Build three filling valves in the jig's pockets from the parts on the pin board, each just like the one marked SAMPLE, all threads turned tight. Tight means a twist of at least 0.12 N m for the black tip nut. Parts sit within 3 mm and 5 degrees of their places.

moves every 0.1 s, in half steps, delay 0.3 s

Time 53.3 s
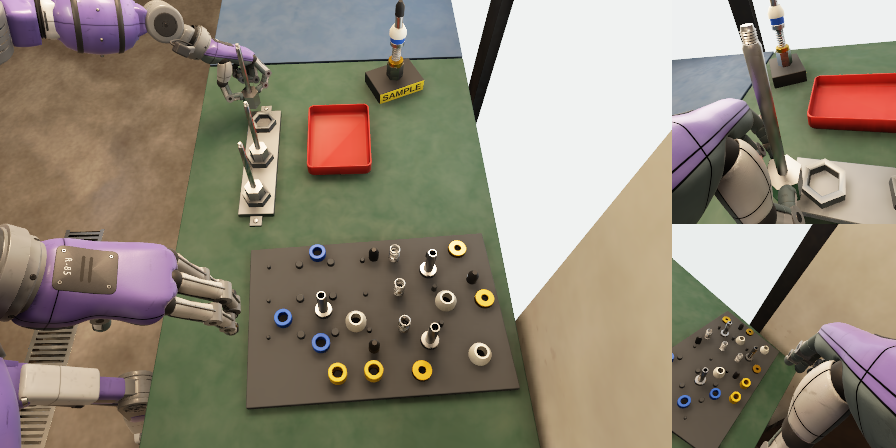C559 R456607291500600500599500517096t515488623i521606624m504606625r487607622e445587218 L448687441519593468414500449016t517475607i518433608m507455562r490458556e355619413

L509496484
L514500477495500497500
L518500473493500497500
L518502473493500497500
L518504475495500497500
L513504482
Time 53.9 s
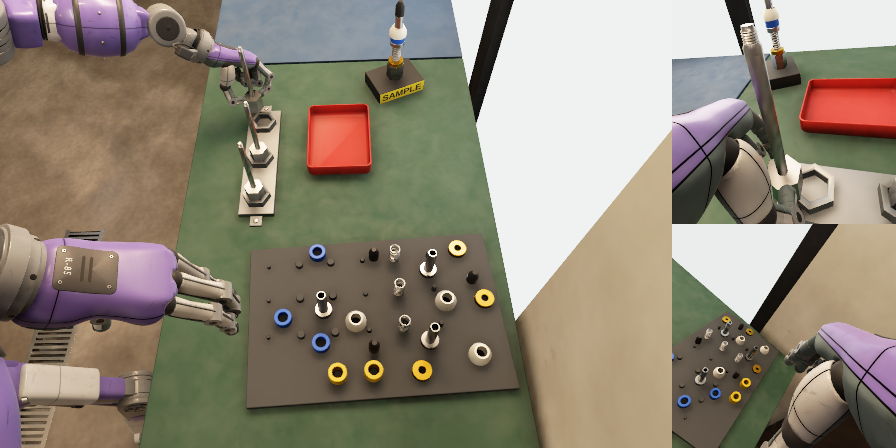C559 R456607291500600500599500517096t515488623i521606624m504606625r487607622e445587218 L451687437521591465414500449016t517475607i518433608m507455562r490458556e355620413

L508504488498500498500
L503508493
L500514498
L500516500
L500516500
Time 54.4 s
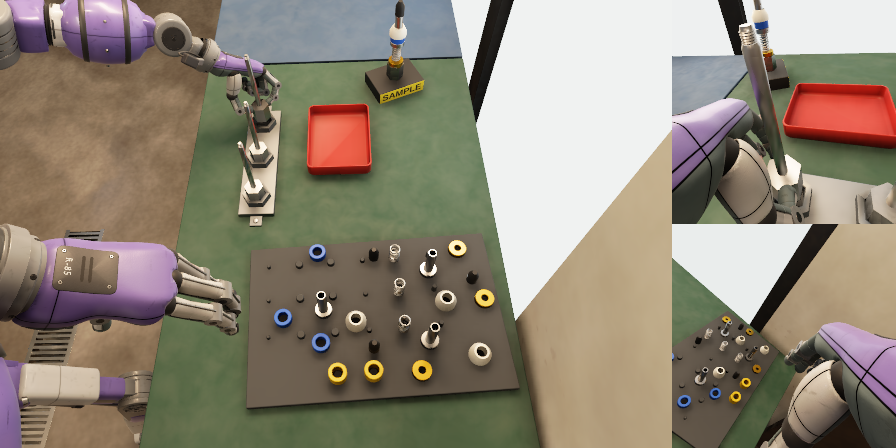C559 R456607291500600500599500517096t515488623i521606624m504606625r487607622e445587218 L454688432522590463414500449016t517475607i518433608m507455562r490458556e356621413

L500516500
L500518498
L500510500
hold
hold
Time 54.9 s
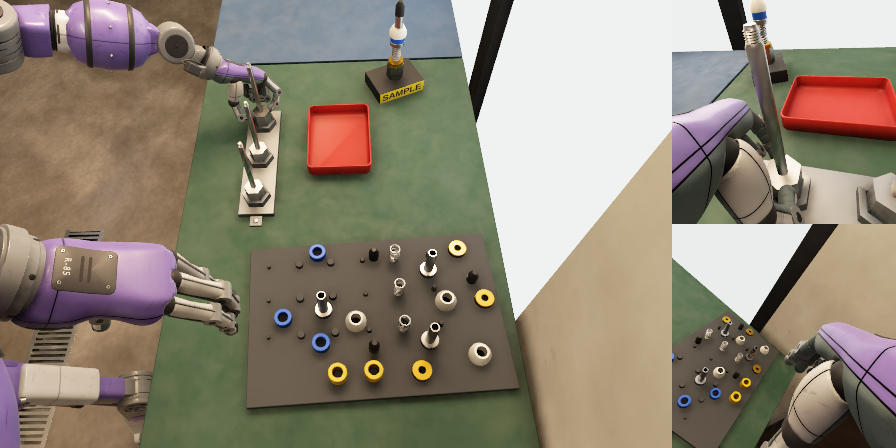C559 R456607291500600500599500517096t515488623i521606624m504606625r487607622e445587218 L454693432522590463414500449016t517475607i518433608m507455562r490458556e357622413

L500502500t500495498i500507497
Lt499500500i500501500
Lt500501500i500499500
L500498500t500502500i501498500
L500484500t500503500i500498500
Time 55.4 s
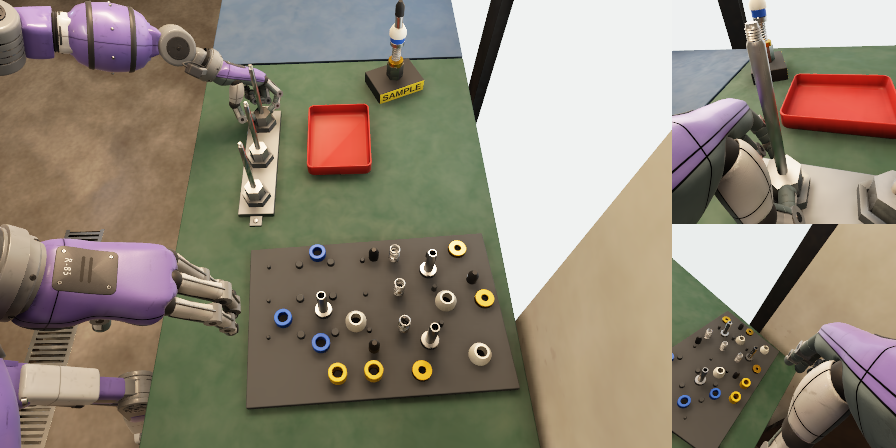C559 R456607291500600500599500517096t515488623i521606624m504606625r487607622e445587218 L454694432522590463414500449016t517475607i517432609m507455562r490458556e358623413

L500466500t500503500i500497500
L500442500t499507500i499492499m500501504r500501504
L500420500t499505500i499493499m500502507r500501505
L500404500m500501508r500501505
L500400500i499499500m500500506r500501505
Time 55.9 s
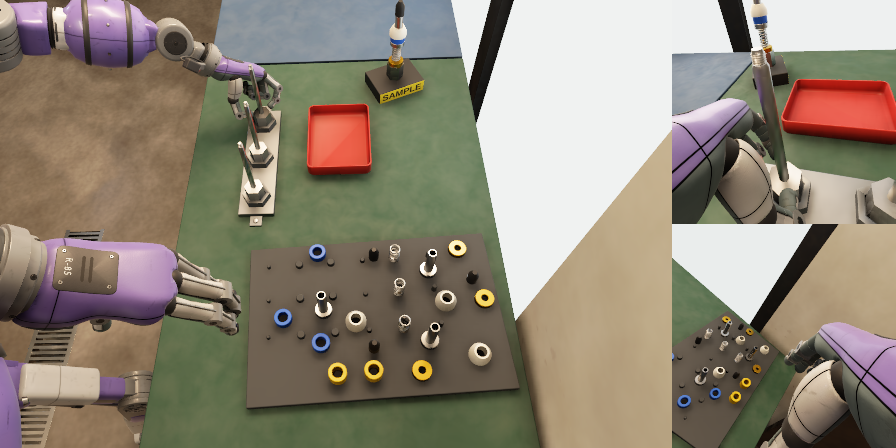C559 R456607291500600500599500517096t515488623i521606624m504606625r487607622e445587218 L454689432522590463414500449022t517479607i518429609m507455563r490458556e357622413

L500404500m500500505r500501505
L500412500
L500432500
L500454500r500500501
L500478500
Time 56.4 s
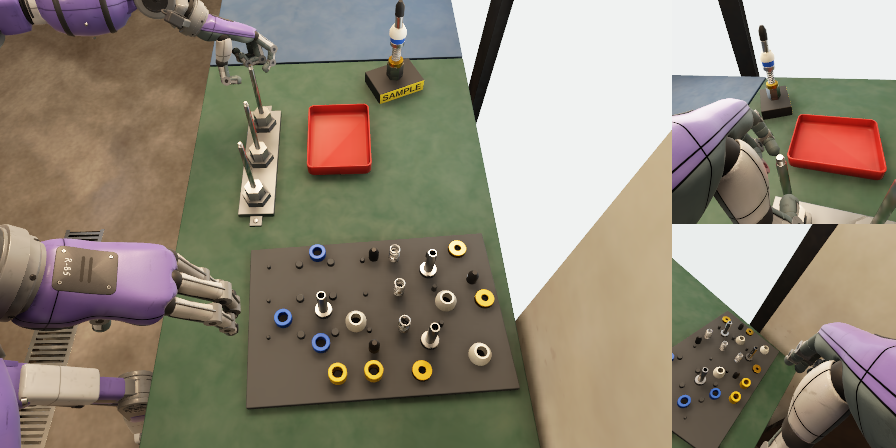C559 R456607291500600500599500517096t515488623i521606624m504606625r487607622e445587218 L454665432522590463414500449028t516483607i516423608m507457573r490460565e352615413

hold
hold
B500500499
B500500492
B500500479
B500500463
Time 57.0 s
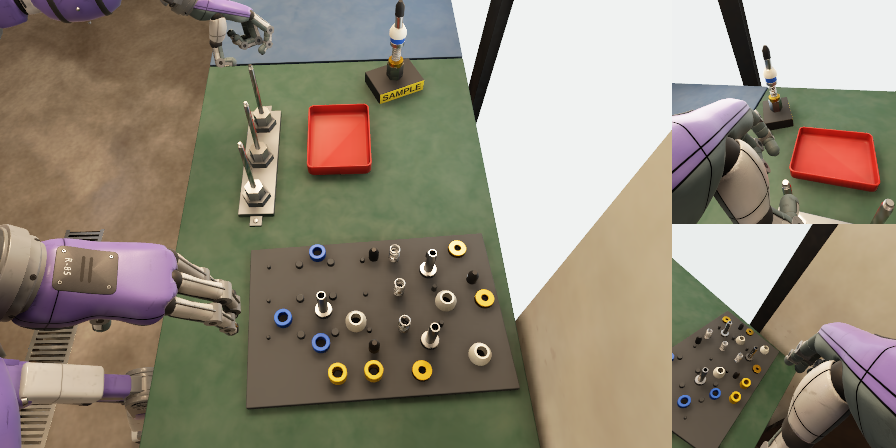C559 R456607291500600500599500517096t515488623i521606624m504606625r487607622e445587218 L454656432522590463414500449028t516483607i516423608m507457574r490460566e351613413

B500500448
B500500438
B500500431
B500500425
B500500425
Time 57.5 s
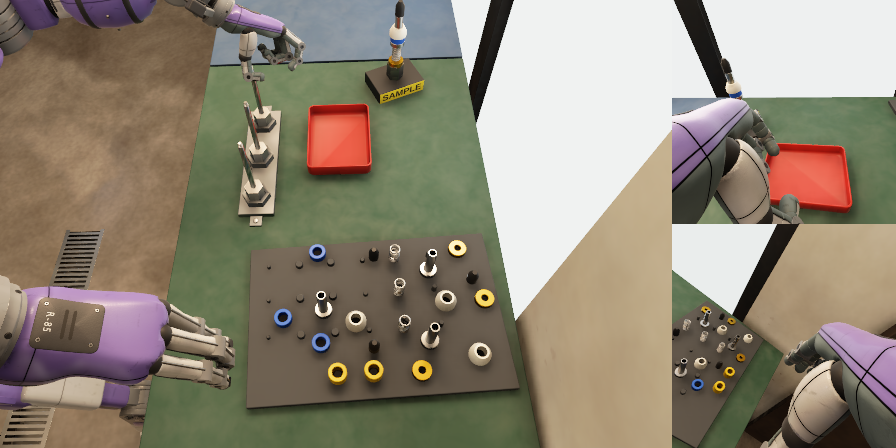C559 R456607279500600500600500505096t515488623i521606624m504606625r487607622e438587209 L471656419518590460408500460028t516483607i516423608m507457574r490460566e364613413

B500500430
B500500437
B500500447
B500500460
B500500477
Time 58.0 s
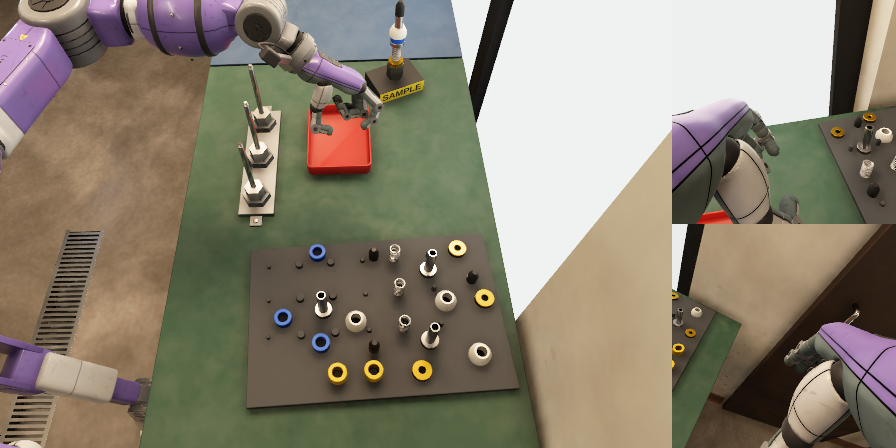C559 R451607252500600500598500479096t515488623i521606624m504606625r487607622e415587190 L501656383507590457401500485028t516483607i516423608m507457574r490460566e396613405

hold
hold
hold
hold
hold
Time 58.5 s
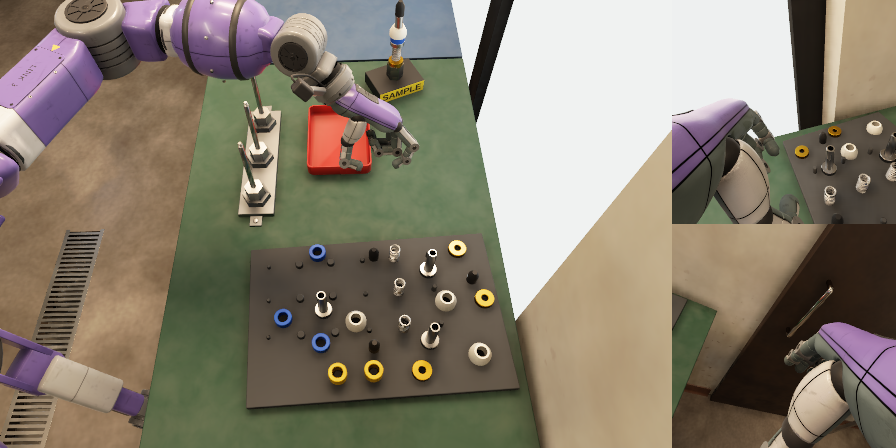C559 R447607242500600500595500469096t515488623i521606624m504606625r487607622e403587182 L510656367502590457400500495028t516483607i516423608m507457574r490460566e411613398

L508500497500490500500t500499500i500501499
L515500493500478500500t500496500i500504499m500500499r500500499
L522502488502470500500t500499500i500502500m500500501r501500500
L526504485502466502500r500500501
L528506485502462502500t500501500r500500501
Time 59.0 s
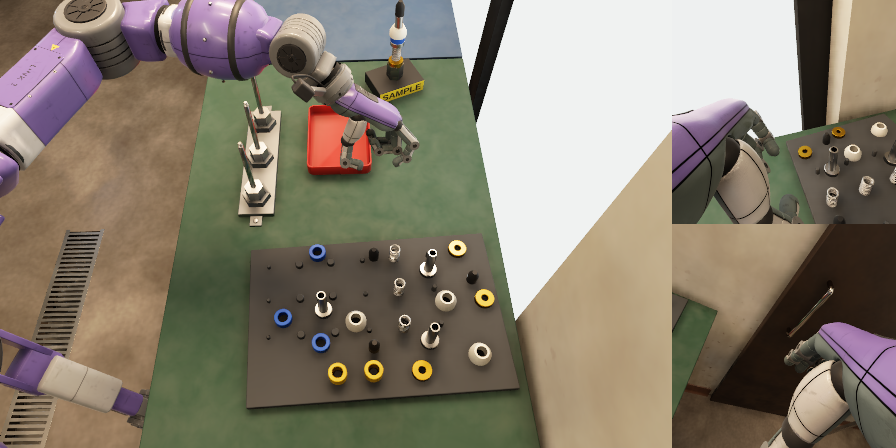C559 R447607242500600500595500469096t515488623i521606624m504606625r487607622e403587182 L511656367504590457401500490028t516483607i516423607m507457574r490460566e411613399

L528506485502462500500
L528506487502462500500
L528508485502460500500
L528512485502460500500
L528514485502462502500
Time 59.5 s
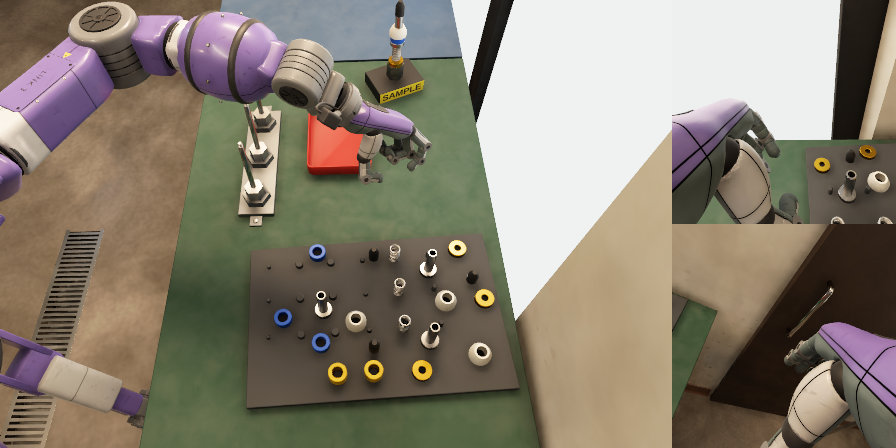C559 R447607242500600500595500469096t515488623i521606624m504606625r487607622e403587182 L519658364517591462409500459026t516482607i516425608m507457575r490460567e415617397

L530516487500462502500
L530518485500462500500
L528522485502462500500
L528524485502462502500
L528530485502462502500
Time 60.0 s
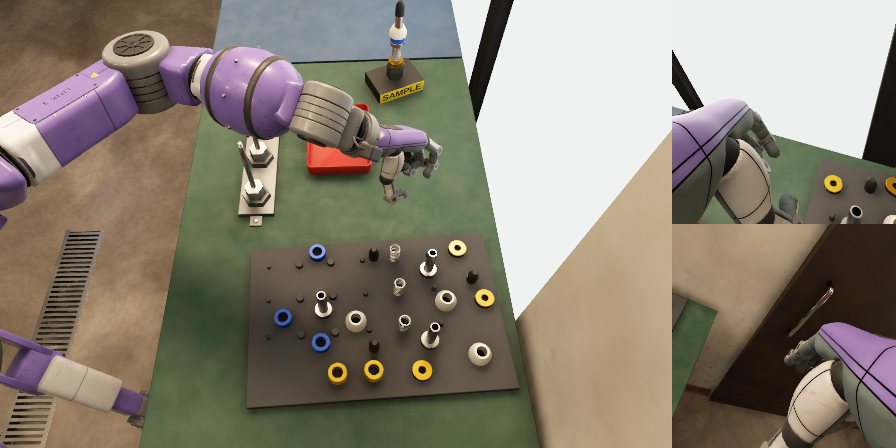C559 R447607242500600500595500469096t515488623i521606624m504606625r487607622e403587183 L527661361528591471428499430026t516482607i516425608m507457575r490460567e425624390

L530536485500462502500e550522445
L530540485500462502500
L530542485502462502500
L528552483502462502500
L528558485502462502500
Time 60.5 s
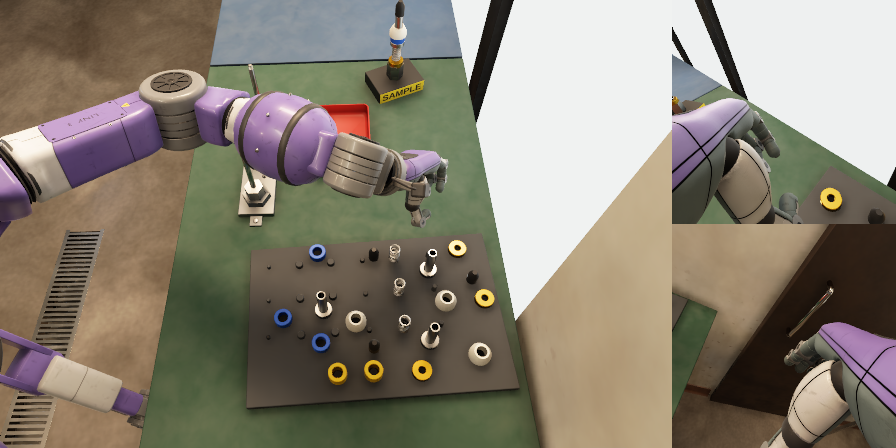C559 R447607242500600500595500469096t515488623i521606624m504606625r487607622e403587183 L535669358535592482456499410026t516482607i516425608m507457575r490460567e437631378

L526558487500468500500
L520556488500474500500
L511550494502484500500
L504538497
L500526502500500500500
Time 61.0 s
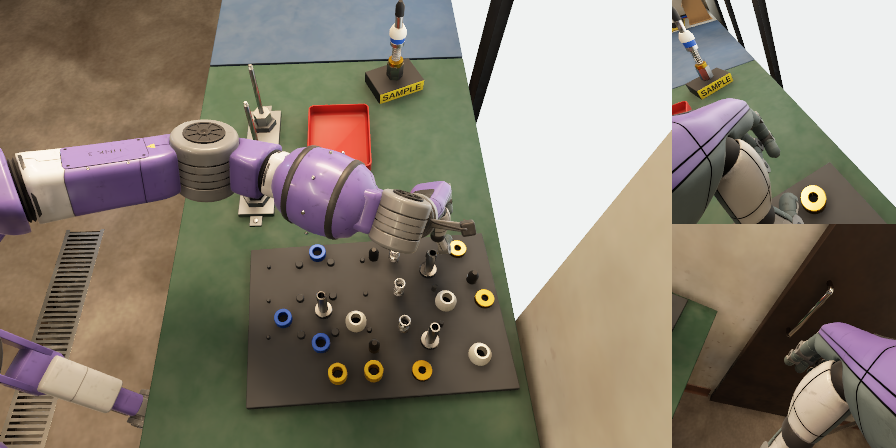C559 R447607242500600500595500469096t515488623i521606624m504606625r487607622e403587183 L542683354537593494487499401026t516482607i516425608m507457575r490460567e448637359

L500516500
hold
hold
hold
hold
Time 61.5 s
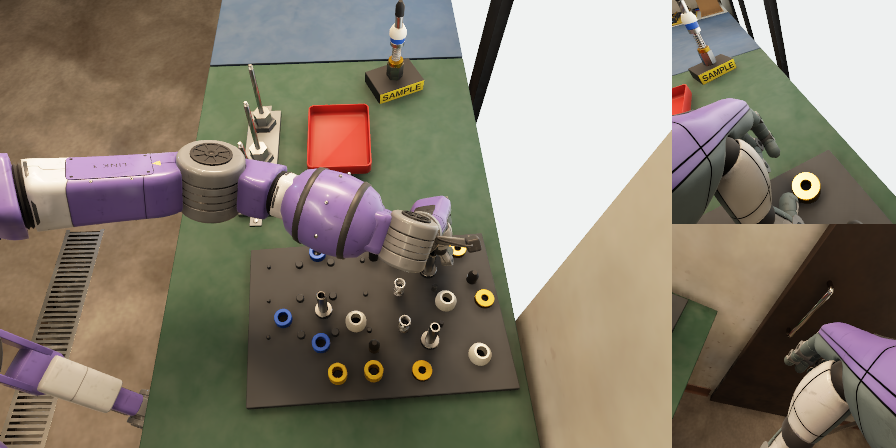C559 R447607242500600500595500469096t515488623i521606624m504606625r487607622e403587182 L543690354537593497491500400026t516482607i516425608m507457575r490460567e450640352

L514512498
L526524496
L525534494
L518536497
L510534498
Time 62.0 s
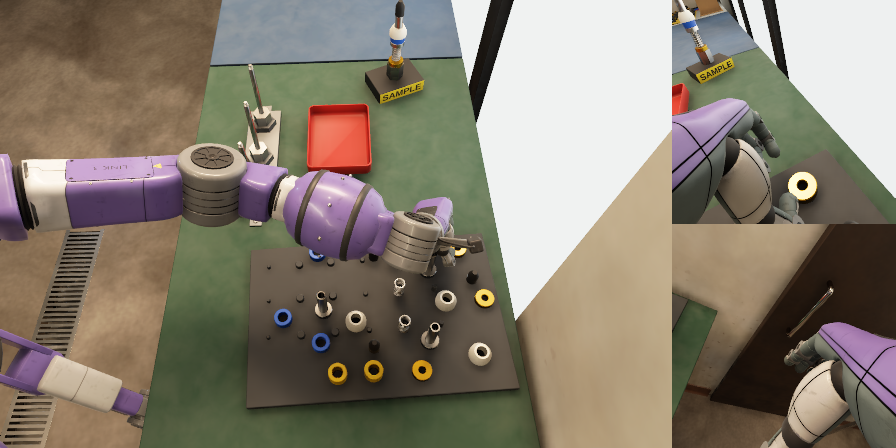C559 R447607242500600500595500469096t515488623i521606624m504606625r487607622e403587182 L545692354537593496491500400026t516482607i516425608m507457575r490460567e451640351

L504526499
L500516500
hold
hold
hold
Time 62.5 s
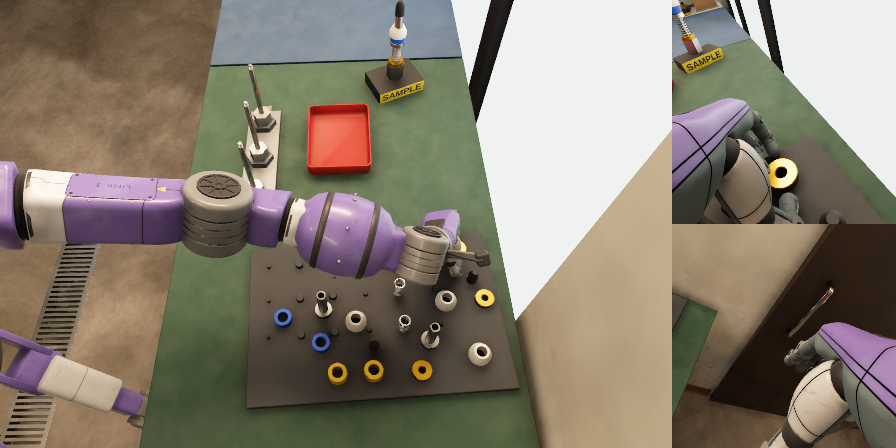C559 R447607242500600500595500469096t515488623i521606624m504606625r487607622e403587182 L548700353537593496491500400026t516482607i516425608m507457575r490460567e454640339

Li500499500
Lt500496500i500504500
Lt501495500i501505500
hold
Li500505500
Lt500498500i500505500
hold
Lt500496500i500499500
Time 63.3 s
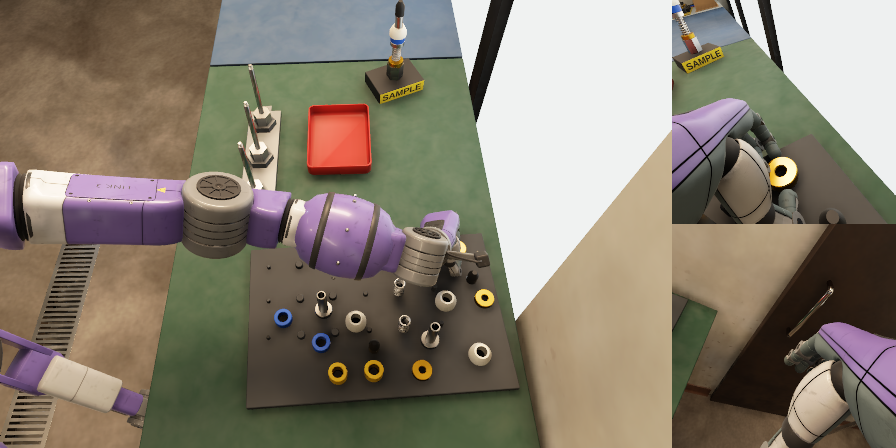C559 R447607242500600500595500469096t515488623i521606624m504606625r487607622e403587182 L548700353537593496491500400020t517478606i517429607m507457575r490460567e454641338

Lt499499499i500501499m500500499r500500499
Lt500498499i501503499m500500497r500500497
hold
Lt500498500i501504499m500500497r500500497
Li500503499m500500497r500500497
Lm500500497
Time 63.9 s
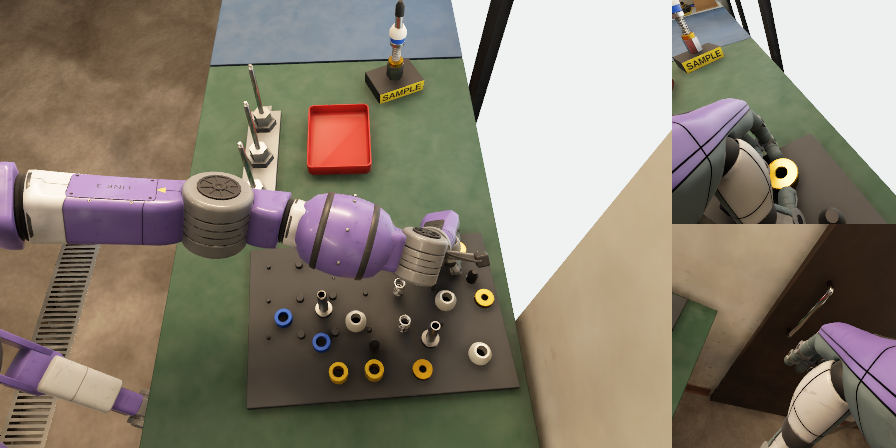C559 R447607242500600500595500469096t515488623i521606624m504606625r487607622e403587182 L548700353537593496491500400017t517476606i518433607m507457573r490460565e454641338

L500498500r500499498
L500490500m500499498
L500472500
L500454500
L496446499500502500500
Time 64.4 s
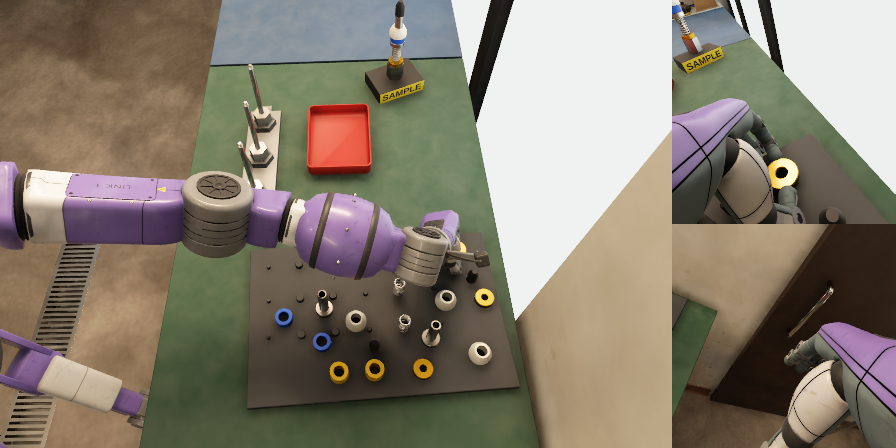C559 R447607242500600500595500469096t515488623i521606624m504606625r487607622e403587182 L548700353537593496491500400016t517476607i517433608m507457569r490459561e454641339

L485444494500504500500e489486555
L463438488500510500500e479488581
L446432481500514500500
L429430476500518500500
L416428470498522502500
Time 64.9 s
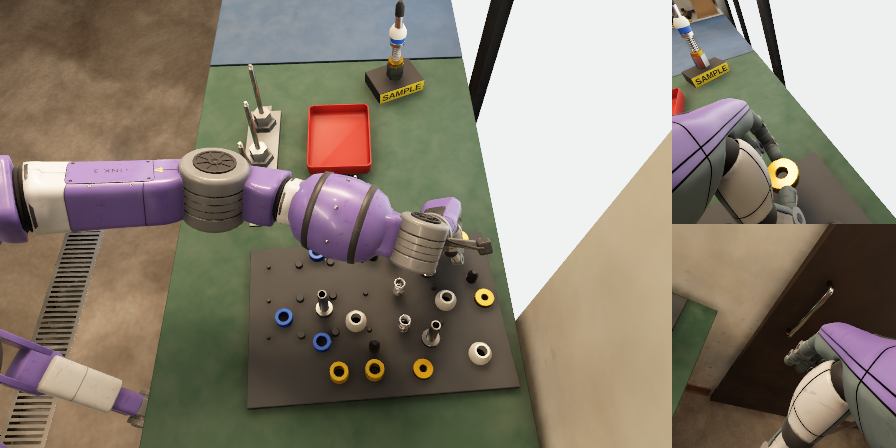C559 R447607242500600500595500469096t515488623i521606624m504606625r487607622e403587182 L546687352538593496489500401016t517476607i517433608m507456568r490459561e453638347

L409434467498524502500m500500499r500500499
L407440465500524502500
L403444464500526502500e460472562
L398450462498526502500
L398456462498526502500
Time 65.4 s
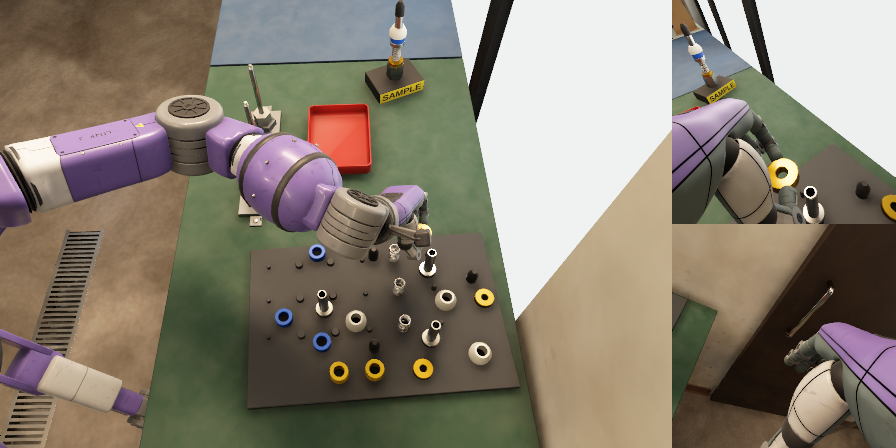C559 R447607242500600500595500469096t515488623i521606624m504606625r487607622e403587182 L525670345537592489472500404016t517476607i517433608m507456567r490459560e443635370

L398462462500528502500
L398468462500528502500
L403476464498526502500
L422486471498520502500
L448494478498514502500
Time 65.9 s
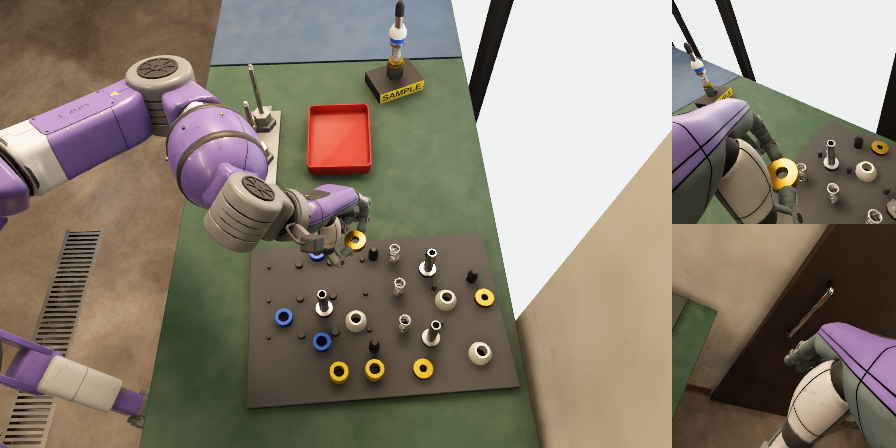C559 R447607242500600500595500469096t515488623i521606624m504606625r487607622e403587182 L499658335533593482450501414016t517476607i517433608m507456567r490459560e432629383

L474498488
L491500495500504502500
hold
hold
B500500501
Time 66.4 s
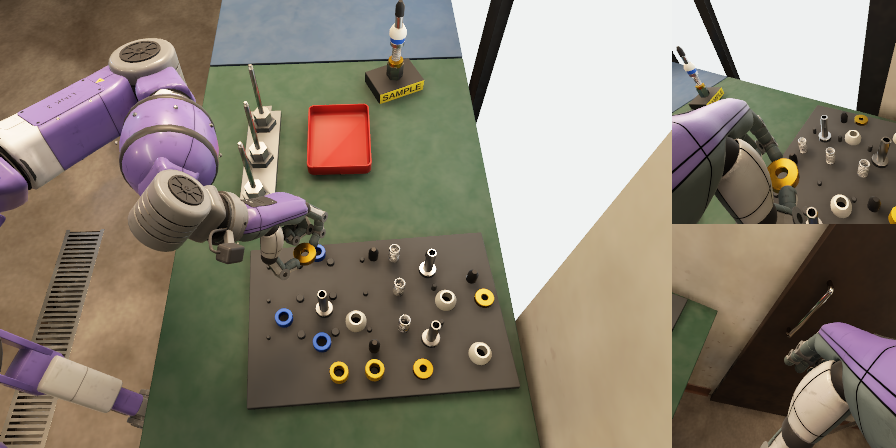C559 R447607242500600500595500469096t515488623i521606624m504606625r487607622e403587182 L484655329530593477439500421016t517476607i517433608m507456567r490459560e427625389

B500500508
B500501521
B500501537
B500501551
B500501561
Lm500500501 B500502569
